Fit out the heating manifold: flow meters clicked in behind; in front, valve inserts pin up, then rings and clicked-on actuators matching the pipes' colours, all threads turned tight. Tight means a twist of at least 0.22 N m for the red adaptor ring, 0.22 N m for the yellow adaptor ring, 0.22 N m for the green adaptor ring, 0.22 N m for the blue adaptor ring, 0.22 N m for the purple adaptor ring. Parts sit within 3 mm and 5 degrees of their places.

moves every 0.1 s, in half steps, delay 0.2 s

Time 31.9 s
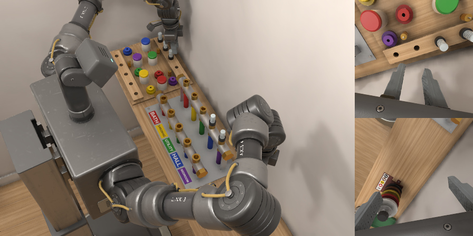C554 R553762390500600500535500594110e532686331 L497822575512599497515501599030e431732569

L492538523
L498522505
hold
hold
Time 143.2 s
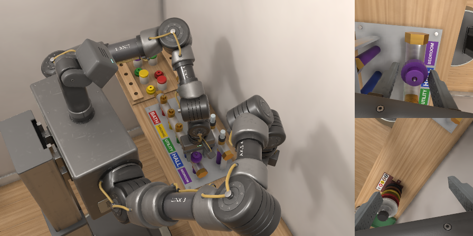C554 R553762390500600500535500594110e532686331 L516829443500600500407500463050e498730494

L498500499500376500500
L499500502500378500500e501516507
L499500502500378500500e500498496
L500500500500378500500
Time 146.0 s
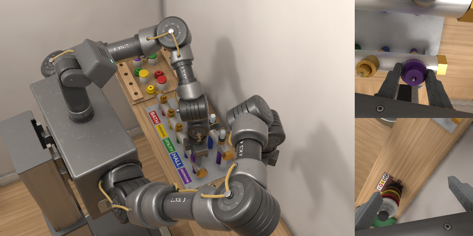C554 R553762390500600500535500594110e532686331 L515829443500600500516500401040e498725491

L502500501500612500500e500502504
L502500501500614500500
L502500501500614500500e500502504
L502500501500612500500
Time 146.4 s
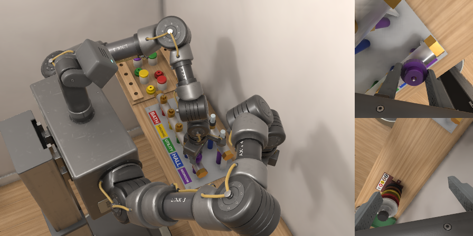C554 R553762390500600500535500594110e532686331 L515829443500600500439500421040e497723490

L502500501500612500500e501506507
L502500501500614500500
L502500501500612500500e500500504
L502500501500600500500e501504503
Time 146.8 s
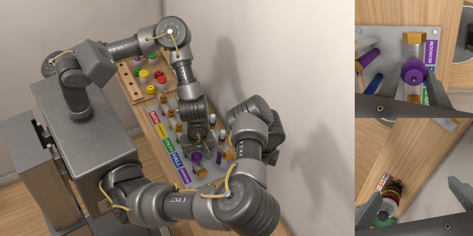C554 R553762390500600500535500594110e532686331 L515829443500600500400500490040e497723490

L502498501500588500500
L502498501500570500500
L502498501500554500500
L502498501500532500500
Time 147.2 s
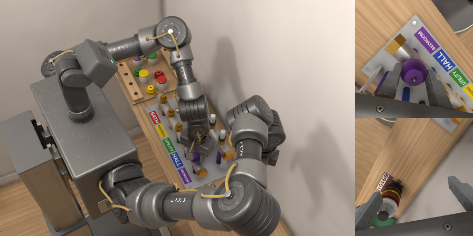C554 R553762390500600500535500594110e532686331 L516829443500600500419500559040e497723490

L502498501500516500500
hold
hold
L500500500500500500500
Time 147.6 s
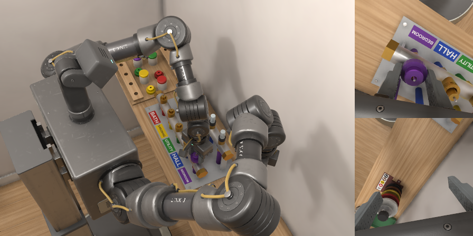C554 R553762390500600500535500594110e532686331 L516829443500600500436500576040e497722489

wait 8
L500500500500500500513
hold
hold
hold
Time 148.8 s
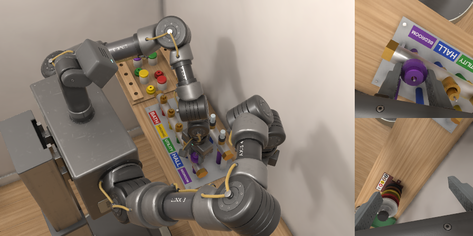C554 R553762390500600500535500594110e532686331 L516829443500600500436500577040e497722489

hold
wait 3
L500484500499502497500
L500466500
L498446504
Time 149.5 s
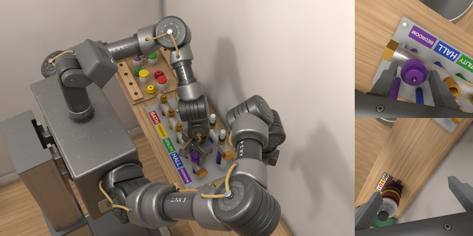C554 R553762390500600500535500594110e532686331 L516829443500600500436499577053e497722489

L495434511
L485436535500496500500
L472446562500488500500
L458470591499478502500
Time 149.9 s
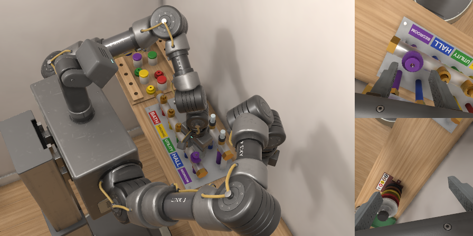C554 R553762390500600500535500594110e532686331 L515817445501600500436501577053e494714491

L449492609499470502500
L447508619500466500500e457496608
L447514619500464500484e451500605
L445514618499462502500e443506604
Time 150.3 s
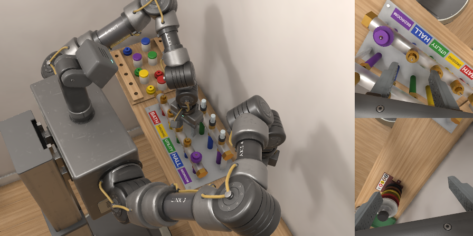C554 R553762390500600500535500594110e532686331 L506812464501600499424501565053e486708509

L444514617501462503500
L445516618502462501500
L447516619500462500500
L445514618500462500500
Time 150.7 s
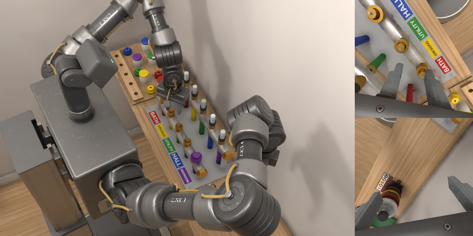C554 R553762390500600500535500594110e532686331 L494815489501600500409501542037e474709532

L446514616500462500500e396534596
L446514616502462501500e389546593
L445514618502462501500e382556583
L447514619502462501500e379546566
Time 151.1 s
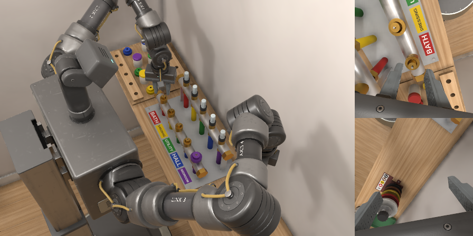C554 R553762390500600500535500594110e532686331 L483819514501600499401501515037e454714553

L447516619500462500500e380536549
L446514616500462500500
L447514614502464501500
L448522617502464501500
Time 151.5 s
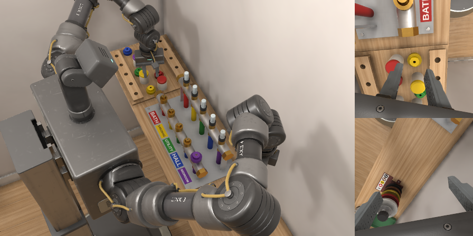C554 R553762391500600500535500594110e532686331 L471822539501600499401501487037e428724568

L450530611502468501500
L459546591502476501500e439550510
L473560567502486501500e468554508
L486556537502492501500e489546506
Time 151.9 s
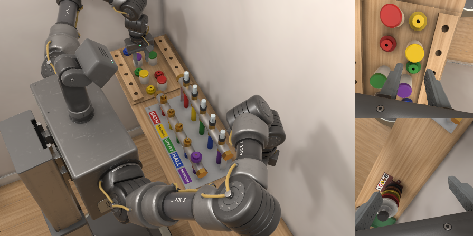C554 R553762390500600500535500594110e532686331 L460827562501600499407500463037e407732572

L495542515
L501522503
hold
hold
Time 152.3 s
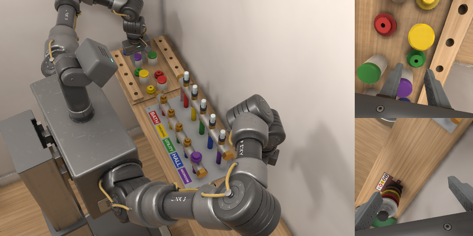C554 R553762391500600500535500594110e532686331 L457838569500600500409500458037e402741573

hold
L500500500
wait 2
L501500498
hold
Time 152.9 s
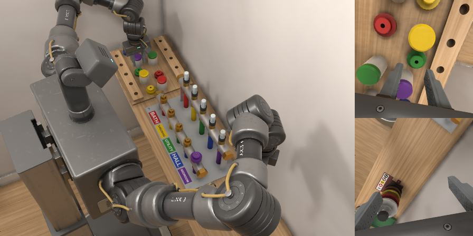C554 R553762390500600500535500594110e532686331 L457838569500600500409500458037e403742573

hold
hold
L495512498
L491526496
L493538497e499530502
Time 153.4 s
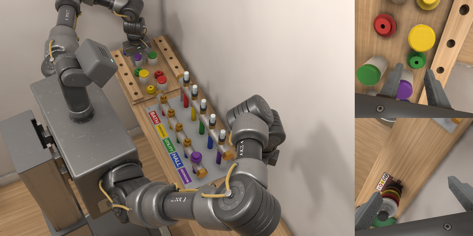C554 R553762390500600500535500594110e532686331 L457838569500600500409500458037e403742573

L498544499
L500544500
L500536500
L500518500
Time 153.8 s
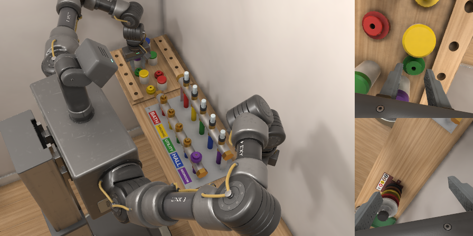C554 R553762390500600500535500594110e532686331 L456846568500600500409500458037e403747574

hold
L500500500
L500500500500500500479
hold
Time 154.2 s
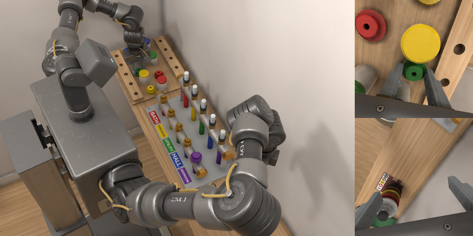C554 R553762390500600500535500594110e532686331 L456850568500600500409500458037e404749574

hold
hold
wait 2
L500484500
L500466500
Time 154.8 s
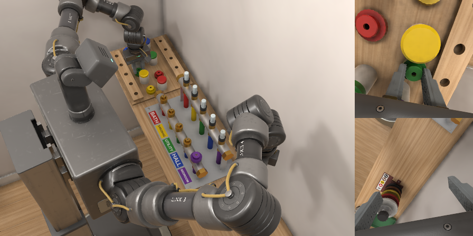C554 R553762390500600500535500594110e532686331 L456850568500600500409500458027e404749574

L499446497500496500500
L502430495500486500500
L508412488500460500500
L516400479498432499500
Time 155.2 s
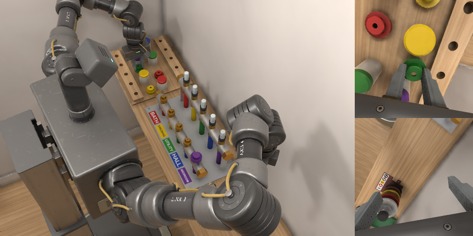C554 R553762390500600500535500594110e532686331 L456842568501600500410501456027e402746574

L527408464497412501500e522446495
L537428451499400502500e544442494
L549454439499396502500e563444491
L553474430497396501500e576454488
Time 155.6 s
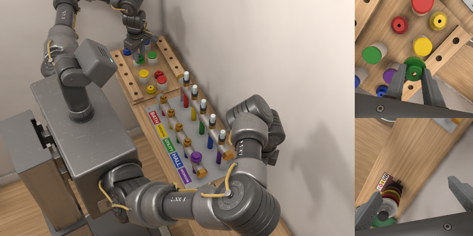C554 R553762390500600500535500594110e532686331 L460823563501600500443500418027e402738573

L555486426497398501500
L554490423498396499500
L550492422498396499500
L547490418498396499500e583482476
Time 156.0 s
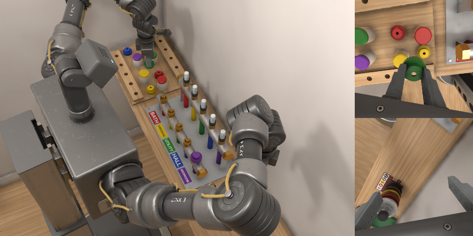C554 R553762390500600500535500594110e532686331 L471818548500600500514500401027e417729571

L545490417500396500500e582476473
L542490416500396500500
L541490413498394499500
L538490414498396499500
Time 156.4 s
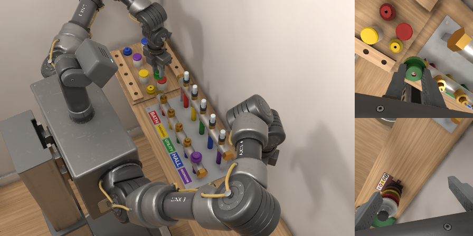C554 R553762390500600500535500594110e532686331 L482816531501600501578500437027e434725566

L536492415497396501500e579486454
L532492413497398501500e577486449
L533490412498396499500e575486446
L528490412498396499500e569488443
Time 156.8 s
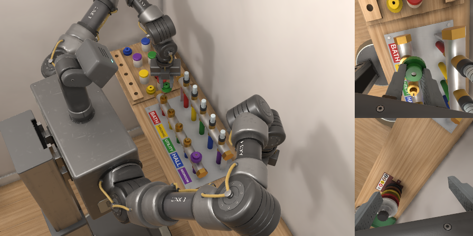C554 R553762390500600500535500594110e532686331 L489814515500600500600500498027e451722558

L526490411498396499500
L525492408497398501500
L524494408497412501500
L523502409500428500500
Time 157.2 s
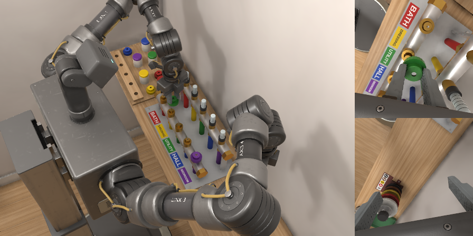C554 R553762390500600500535500594110e532686331 L496812494501600500569499573027e467720546

L515526432500454500500
L509548460500478500500
L504552486498492499500e522534486
L500542500e511526494
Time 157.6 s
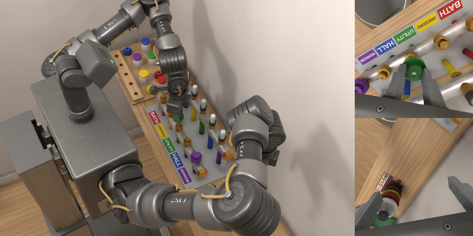C554 R553762390500600500535500594110e532686331 L500815478500600500531500595027e480721532

L499522502e504516500
L498506499e502508501
hold
L500500500
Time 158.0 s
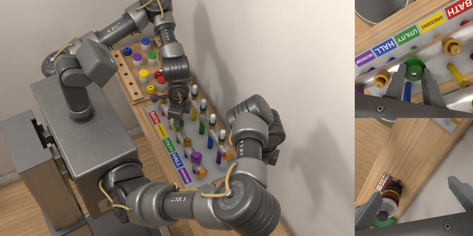C554 R553762391500600500535500594110e532686331 L500822477500600500529500596027e484727530

hold
L501502503
L500506500
L501510498
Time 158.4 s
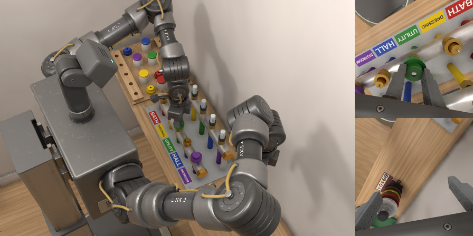C554 R553762390500600500535500594110e532686331 L500822477501600500529500596027e484728530

L501514498
L500514500
L499512502
L499512502
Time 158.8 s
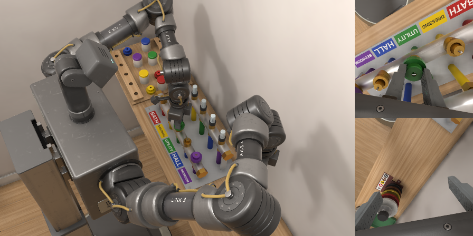C554 R553762390500600500535500594110e532686331 L500824477500600500529500596027e484729530

hold
hold
L499500502
L499488502
L499486502
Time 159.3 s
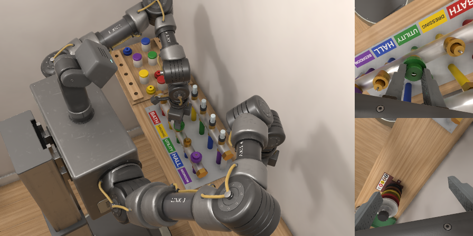C554 R553762390500600500535500594110e532686331 L500824477501600500529500596027e484730530

hold
hold
hold
L503502499
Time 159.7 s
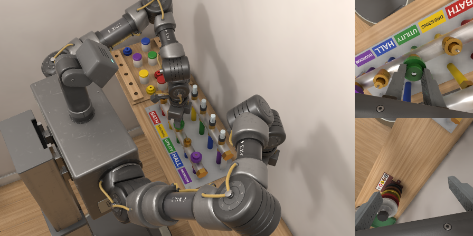C554 R553762390500600500535500594110e532686331 L500823477501600500529500596027e484728530

L503506499
L500510500
L498510499
L498510499
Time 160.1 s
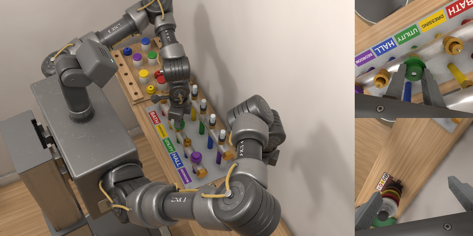C554 R553762390500600500535500594110e532686331 L501823477501600500529500596027e484729530

L500510500
L499512502
L499512502499500502500
hold
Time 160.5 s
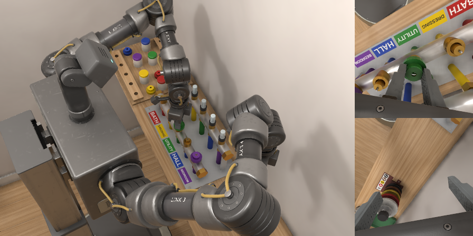C554 R553762390500600500535500594110e532686331 L500824477501600500529500596027e484730530

hold
L499500502
L499488502
L500486500
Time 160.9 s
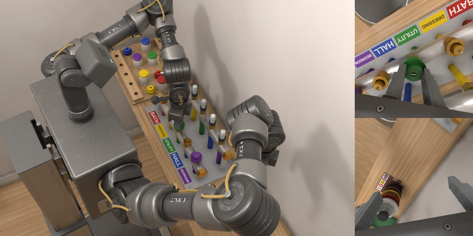C554 R553762390500600500535500594110e532686331 L500824477500600500529500596027e484730530

hold
hold
hold
L502502501
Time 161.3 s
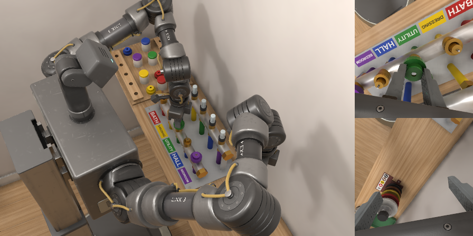C554 R553762390500600500535500594110e532686331 L500822477500600500529500596027e484729530

L501506503
L499510502
L500510500
L500512500
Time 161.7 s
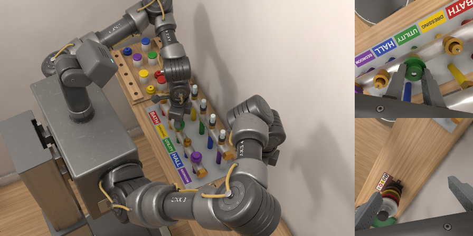C554 R553762390500600500535500594110e532686331 L501823477500600500529500596027e484729530

L500512500
hold
hold
L500512500500500500500
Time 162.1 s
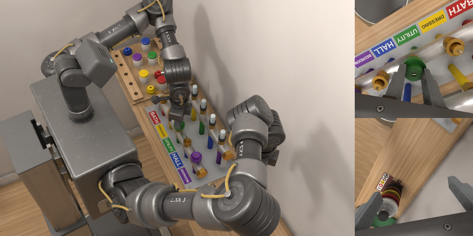C554 R553762390500600500535500594110e532686331 L501824477500600500529500596027e484730530

hold
L497508501
L497498501
L500488500
